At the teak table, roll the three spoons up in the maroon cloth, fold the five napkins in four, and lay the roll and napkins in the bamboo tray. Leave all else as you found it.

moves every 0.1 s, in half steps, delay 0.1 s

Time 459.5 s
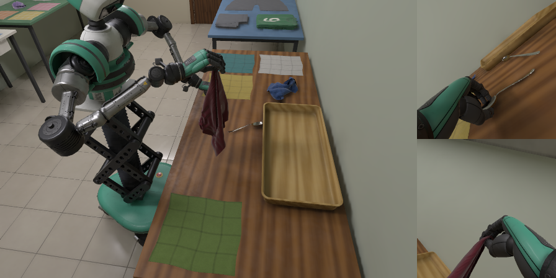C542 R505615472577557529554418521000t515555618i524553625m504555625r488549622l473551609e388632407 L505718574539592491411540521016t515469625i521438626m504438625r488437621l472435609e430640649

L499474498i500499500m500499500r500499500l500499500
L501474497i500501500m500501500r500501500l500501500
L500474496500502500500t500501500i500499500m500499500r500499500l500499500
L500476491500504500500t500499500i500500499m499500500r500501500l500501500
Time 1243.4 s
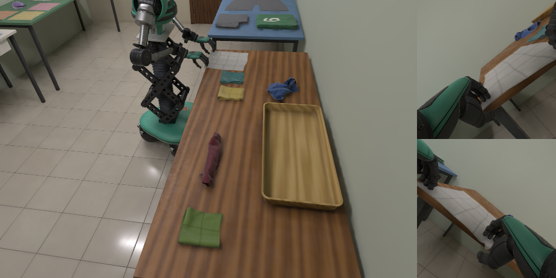C542 R484725696545589499589455497038t515520624i521573625m504574625r487574622l472575609e399674625 L497724751548587487416550521027t515474625i521433625m505432625r487432622l472430609e411663830

R498504501
R500502500501500502500 Lm499501500
R504502500501500502500
R508502498
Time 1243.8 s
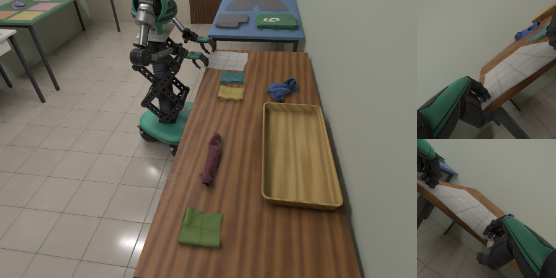C542 R483725696544590498590456497041t515519624i521575625m504576625r487576622l472578609e399674625 L497724751548587487416550521027t515474625i521433625m504432625r487432622l472430609e411663830

R512500498499500503500
R514500497
R517500498500500504500
R517500498
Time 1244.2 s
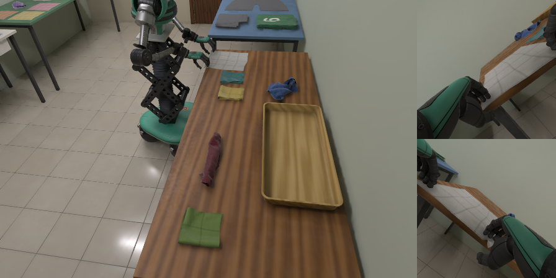C542 R485725696543590498590457497042t515519624i521575625m504576625r487576622l472578609e400674626 L497724751548587487416550521027t515474625i521433625m504432626r487432622l472430609e411663830

R515500499m500500501 Lm500501499
R514502497
R512502498501500502500e514500497
R510502497
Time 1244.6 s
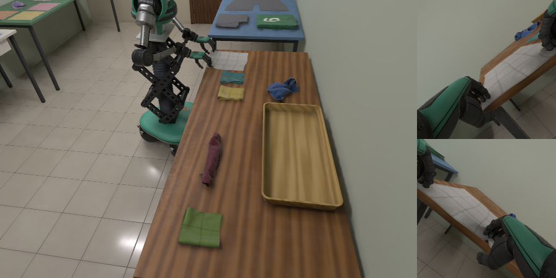C542 R488725696542591498591458497042t515519624i521575625m504576625r487576622l472578609e401675626 L497724751548587487416550521026t515474625i521433625m504433625r487432622l472430609e411663830

R508502498 Lm501501500
hold
hold
Rm500499500
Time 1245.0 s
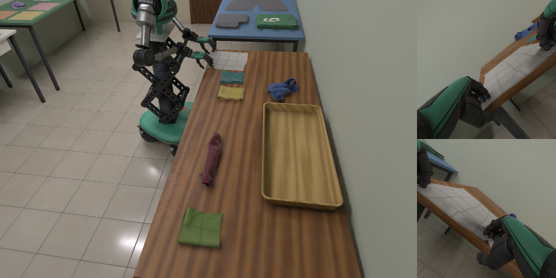C542 R490725696542591499591458497042t515519624i521575625m504576625r487576622l472578609e403675626 L497724751548587487416550521026t515474625i521433625m504433625r487432622l472430609e411663830

Lm500500501
hold
R497502499500500500500t500502500i500498500r500495500l500495500 L498500501
R494502501499500498500t500507499i500496499m500498499r500494500l500494500 L496502500m499500500
R489502501500500496500t500501500i500499500m500499500r500497500l500497500 L494502501501500497500r500501500
R488500504500500496500t500507499i500496499m500497499r500497500l501497500 L494502501
R488500502500500496500t500500501i500499500m500499500r500501500l501500500 L494500501e501498502
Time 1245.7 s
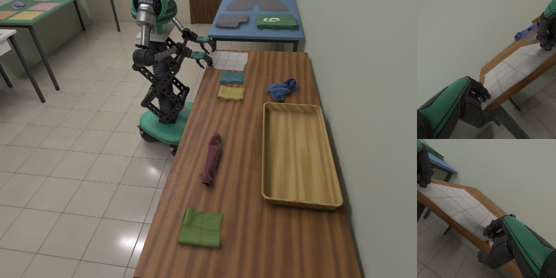C542 R489725696543590498590457497036t515523624i521573625m504575625r487571622l472573609e402674626 L497724751549586487416551521027t515474625i521433625m504432626r487432622l472430609e410663830

R490500503502500495500t500501500r500498500l500499500 L494500501499500498500m500502500e502498504
R490500503501500493500t500506499i500497500m500498500r500498500l500498500 L494500501t500499500i500501500
R490500503499500494500t500501500m500496500r500499500l500499500 L494500501499500498500
R489498501499500494500t500502500i500496500r500498500l500498500 L493500499m501502499
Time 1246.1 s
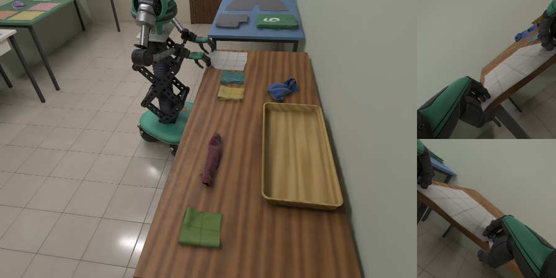C542 R487725696547588499588453497033t515524624i521571625m504574625r487569622l472572609e401674625 L495725751550585487417552521027t515474625i521433625m504432626r487433622l472430609e410662830

R489500501499500494500t500499501m500496501r500499500 L493500499499500498500m501502499
R492500502500500496500t500502501i500497501m500496501r500497500l500497500 L496500500t500497499i500501500m500502499r500505500l500506500
R498498501i500497500m500496500 Lt501491498i500504499m500503499r500507500l500507500
R503498501t500504500i500496500m500494499r500496500l500496500 L503498501t500496500i500504500m500504500r500504500l500504500
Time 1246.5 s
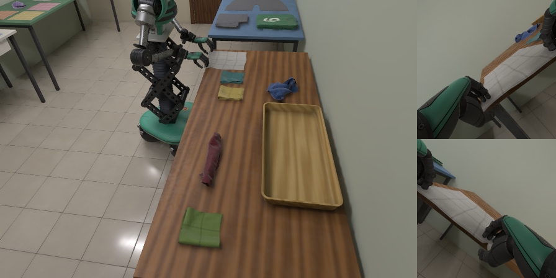C542 R485725696550586498586450497027t515526624i521568625m504570626r487567622l472569609e399674626 L494725751551585487418553521024t515473624i521434625m504434625r487433622l472431609e409662830

R506498499t500505499m500497499r500495500l500495500 L504496500t500495499i500503499m500501500r500503500l501502500
R506498499t501510497i500495499m500497499r500495500l500495500 L506496499t499503501i500500501m500501500
R504498500t500503500i500497500m500496500r500497500l500498500 Lt500502500r500502500l500502500
R504498500t500502500i500496500m500496500r500497500l500497500 L505496497t500494498i500504499m500503499r500502500l500503500
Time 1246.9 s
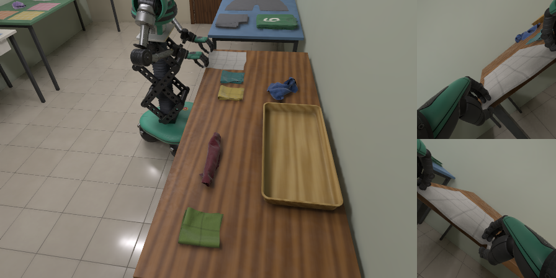C542 R486724696550587498586450497017t515532624i521563625m504565625r487562622l472564610e399674626 L495724751551585487418553521016t515467623i521437625m504436625r487439622l473436609e409662830

R504498500t499499501m500496500 L504496498t502484495i500509497m500505499r500502500
R504498500t500502500i500496500m500495500r500496500l500496500 L504496498t502479493i500511496m500506498
R504498500i500496500 L504498500l500501500
R506498499t500503500i500496500m500495500r500495500l500494500 L506498499i499506498m500503499r500502500l500502500
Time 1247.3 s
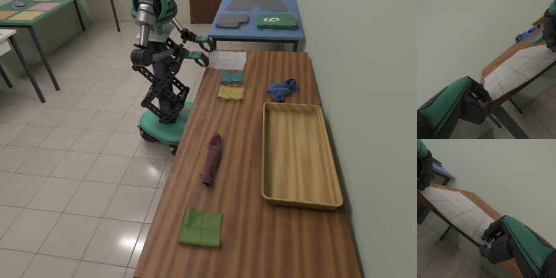C542 R486724696550586498586450497011t515534624i521559625m504561625r487559622l472561610e400674626 L496723751551585487418553521000t516456620i521443623m504440624r487441622l473439609e410662830

R506498499t500503500i500496500m500495500r500495500l500494500 L504496500t501492497i499507498m500502500
R504498500i500496500m500495500r500495500l500494500 L504496498t501492497i499508498m500502500r500502500l500502500
Rt500503500i500496500m500495500r500494500l501494500 L502498499t501491497m500502500r500502500l500502500
Rt500503501i500495500m500495500r500494500l501495500 Li500509497r500502500l500502500
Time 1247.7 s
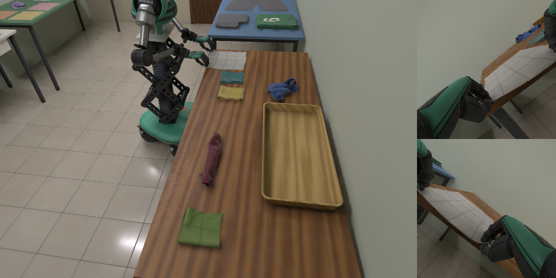C542 R487723696550586498586450497003t515537624i521554625m504557625r487553622l472554610e400674626 L496723751551585487418553521000t516454620i520443624m504443623r487443622l472441609e410662830

Ri500495500m500494500 Lt502490496i500510497m500502500r500502500l500502500
Rt500505500i500494499m500498499 Lm500503500r500502500l500502500
Rt500508499m500499499 Lt501490496
Ri499496499 Lt501489495i499511496m500503499r500502500l500502500
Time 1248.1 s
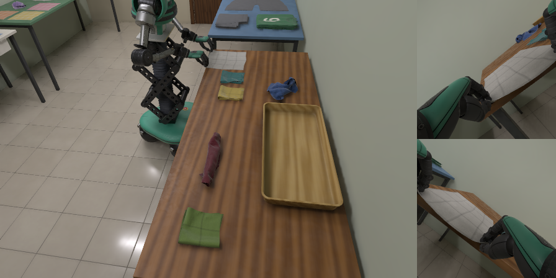C542 R488723696551586498586449497000t515538625i522552626m504554627r487547622l473549610e400674626 L496723751551585487418553521000t516454621i521443625m504445624r487445622l472444609e410663830

Rt501511496i499493497m500495498 Lt501488495
Rt502520492i498488495m500492497 Lm500503499
Rt503527488i498484493m501490496
Lr500501500
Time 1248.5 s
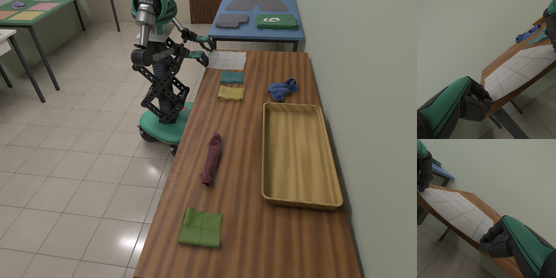C542 R488723696550586498586449497000t515539625i522551626m504553626r487547622l473549610e400674626 L496723751551585487418553521000t516454621i521443625m504445624r487447622l472445609e410663830

Lt502488495i499512496l500501500
R500502500 L500498500
R500500500 L501496502501498502500t502488495m501503499
R500496500501500502500 L501494502i499514495m501504499r500501500
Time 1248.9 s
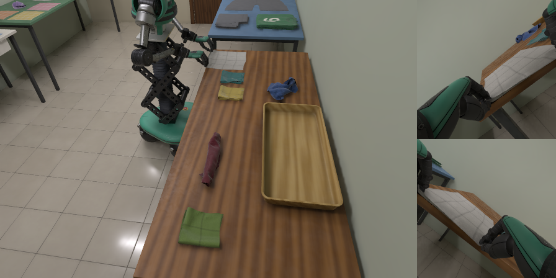C542 R488723696550586498586450497000t513540625i523547624m504552625r487547622l473549610e400674626 L496723751551585487418553521000t515453621i521442626m504446624r487448622l472446609e410663830

R500492500500500504500 L502490499500500504500l500501500
R501488497500500504500 L502490499501500506500m500504498
R502486499500500504500 L503488501502500508500t502487494m500504498r500501500
R505484497501500506500 L504486500502500508500
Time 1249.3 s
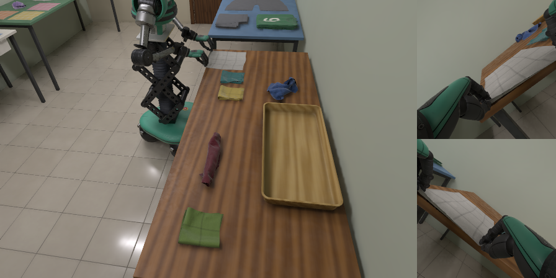C542 R487722697548588499587452497000t513540625i523547624m504552625r487547622l473549610e400674625 L497721751549586488416550521000t516453621i520443626m504446624r487449622l472447609e411662831

R507484496500500509500 L509482500503500510500
R512480494499502512500 L515478499504500512500
R515478494499502512500 L519478497505500513500
R518476495499500512500 L521476496503500514500
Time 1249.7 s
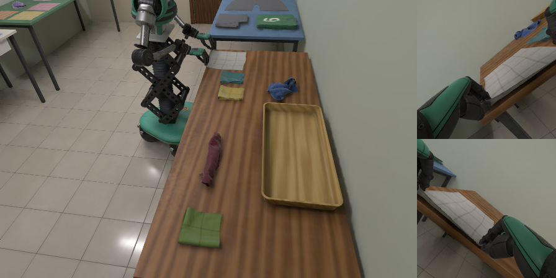C542 R489718696543590499590457497000t513540625i523547624m504552625r487547622l473549610e402674625 L498718751543590489413544522000t515453621i520442626m504446624r487450622l472447609e414661832

R516480496499500512500 L519478497503500514500
R512484496501500511500 L514482497503500510500
R507488496 L510488497504500507500
R504494498500500504500 L504494500502500504500i500515494
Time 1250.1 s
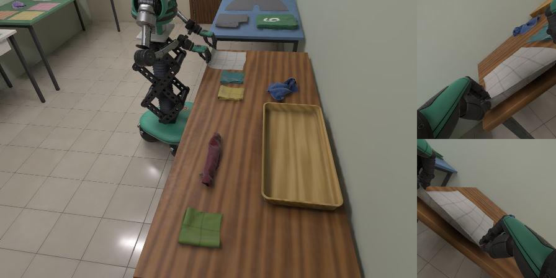C542 R491715695536593499593464496000t513541625i523547624m504552625r487547622l473549610e405675625 L501714750535593491409536523000t516453621i520442626m504447624r487450622l472447609e420662833

hold
R500500500
hold
hold
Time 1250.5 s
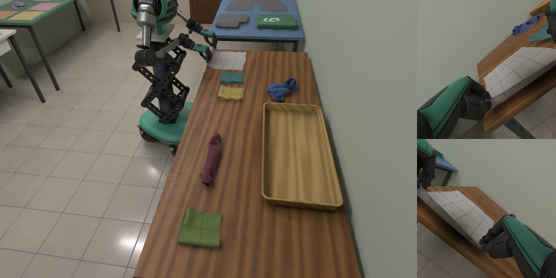C542 R492714695534594499594466496000t513541625i523547624m504552625r487547622l473549610e405675625 L502713750533594492409534523000t516453621i522443626m504447624r487450622l472447609e422662833

hold
hold
hold
hold
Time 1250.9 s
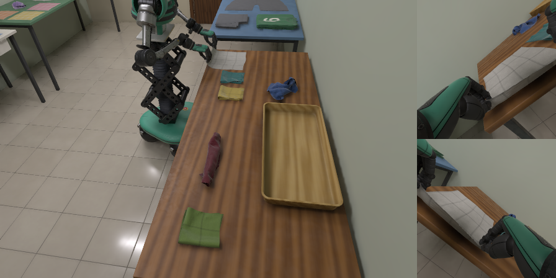C542 R492714695534594499594466496000t513541625i523547624m504552625r487547622l473549610e405675625 L502714750533594492409534523000t516453621i522443626m504447624r487450622l472447609e421662833

hold
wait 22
R504494498 L504494500
R510488497501500502500 L508488498501500502500
R518478495500500504500 L516480496500500504500
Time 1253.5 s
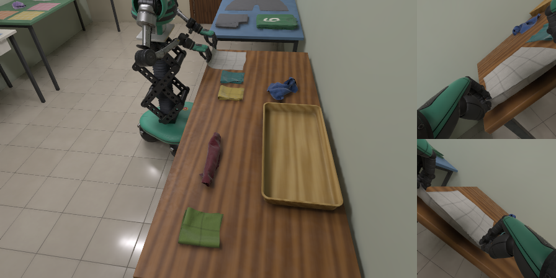C542 R492713695534594499594466496000t513541625i523547624m504552625r487547622l473549610e406675625 L502713750533594492409534523000t516453621i522443626m504447624r487450622l472447609e422662833

R521472493499500507500 L522474495501500506500
R528468492499500507500e531498495 L527468495502500508500
R529468491499500507500 L529466494502500508500
R532468492499500507500 L530466493502500508500
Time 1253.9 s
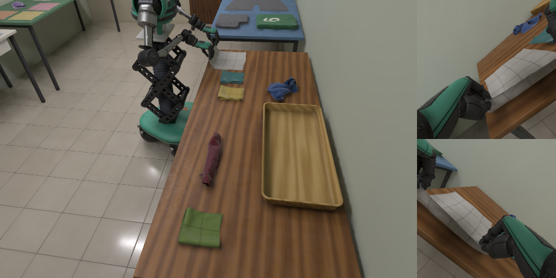C542 R497708694530595499595470496000t513541625i523547624m504552625r487547622l473549610e410675625 L506708749529596493407530523000t516453621i522443626m504447624r487450622l472447609e426663833

R532472492502500508500 L530472493501500506500
R532476492501500506500 L532476492501500506500
R531480490500500504500 L530480493501500506500
R530482493500500504500 L532480492
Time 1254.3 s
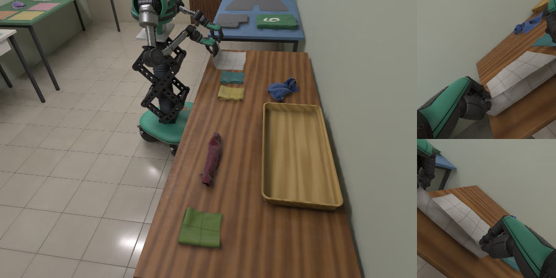C542 R503703693525597499597475496000t513541625i523547624m504552625r487547622l473549610e416675625 L512703747524597494406525524000t516453621i522443626m504447624r487450622l472447609e433665831

R532482492500500504500 L533482494502500504500
R535484493500500504500 L535484493503500505500
R537484492500500504500 L535484493501500506500
R536488490500500504500 L535488493
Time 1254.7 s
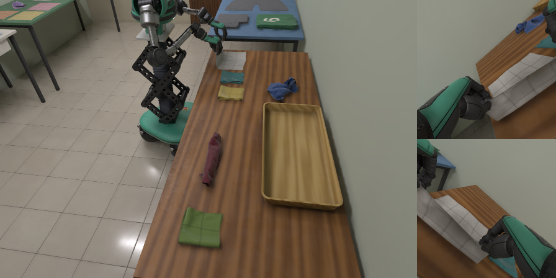C542 R509700692522597499597478496000t513541625i523547624m504552625r487547622l473549610e422676627 L519699746521598495405521524000t516453621i522443626m504447624r487450622l472447609e439667827

R536488490500500504500 L536490495500500504500
R534492491498500505500 L535492493
R535494493498500505500 L537494492502500504500
R537498492501500506500 L535498493503498505500
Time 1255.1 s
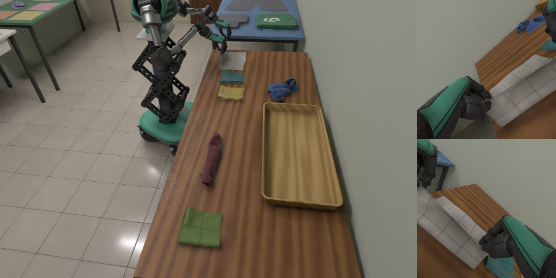C542 R516698690519598499598481496000t513541625i523547624m504552626r487547622l473549610e428676629 L526698744518598495405519524000t516453621i522443626m504447624r487450622l472447609e446669824

R537502492501500506500 L536502495501498506500
R536506490500500504500e529494503 L535506493501500506500
R535508493500500504500 L537508492501500506500
R536512490501500506500 L537510492501500506500e531500482
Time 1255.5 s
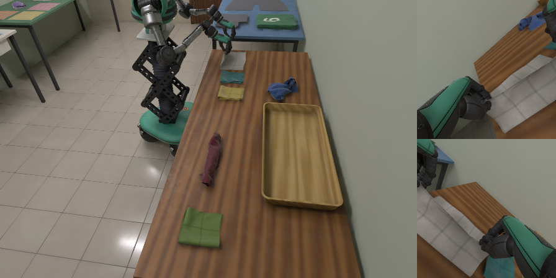C542 R523698689515599499599485496000t513541625i523547624m504552626r487547622l473549610e433675630 L533698743513599496404514524000t516453621i522443626m504447624r487450622l472447609e452671819

R537514492501500506500 L537512494500500504500
R535516493499500507500 L536514495502500504500
R532516492 L533516494503500505500
R531516490500500504500 L531516495503500505500
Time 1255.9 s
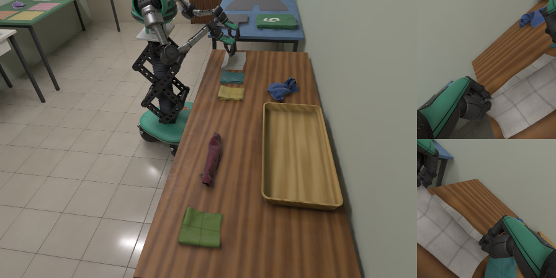C542 R530701687510600500599490496000t513541625i523547624m504552626r487547622l473549610e439674632 L540701742510600497403510524000t516453621i522443626m504447624r487450622l472447609e457671815

R529516491500500504500 L529516496500500504500
R529518494500500504500 L529518494500500504500
R529522494500500504500 L527522495500500504500
R528528492500500504500 L527526495502500504500
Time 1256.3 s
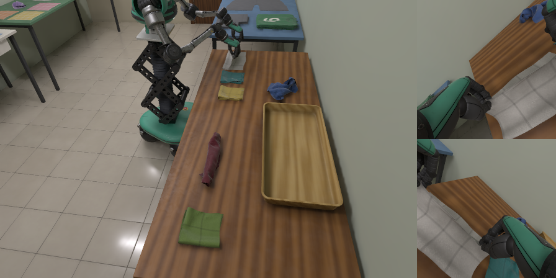C542 R536705686507600500600493496000t513541625i523547624m504552626r487547622l473549610e442674634 L546705740505600498403506524000t516453621i522443626m504447624r487450622l472447609e462672810

R528528492500500504500 L527530495502500504500
R526530493498500505500 L526530493502500504500
R524530494500500504500 L525528496500500504500
R521530493499500503500 L522526495500500504500
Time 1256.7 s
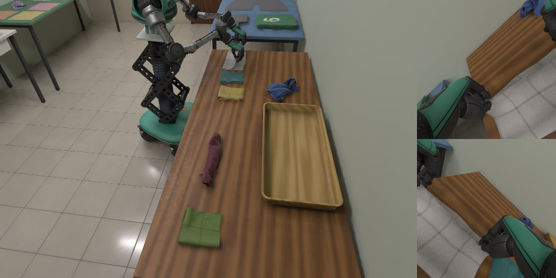C542 R541710685502600500600498497000t513541625i523547624m504552626r487547622l473549610e446674637 L551711739502600500403502525000t516453621i522443626m504447624r487450622l472447609e465672806

R517526493499500503500 L519524497
R513520495 L512518498501500502500
R508512498 L508512498
R504506498500500500500
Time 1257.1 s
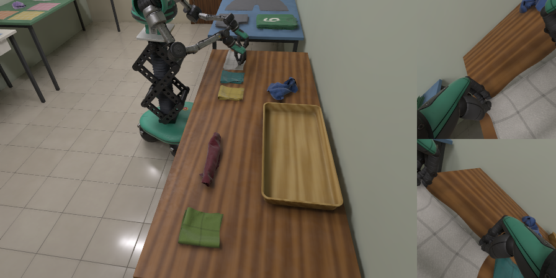C542 R545715684501600500600499497000t513541625i523547624m504552626r487547622l473549610e448673639 L554715738500600499403500525000t516453621i522443626m504447624r487450622l472447609e467672803

L501502502
hold
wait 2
R502504499 L500504500
R504510498 L500510500
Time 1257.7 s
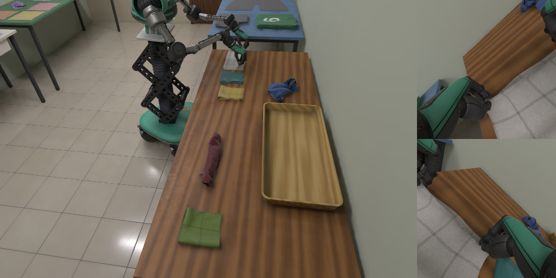C542 R545716684500600500600500497000t513541625i523547624m504552626r487547622l473549610e448673640 L555715738500600499403500525000t516453621i522443626m504447624r487450622l472447609e467672802

R504516498 L500516500
R504520498 L503518501
R506520499 L503516501
R506514499t505524490 L503514501i498514495
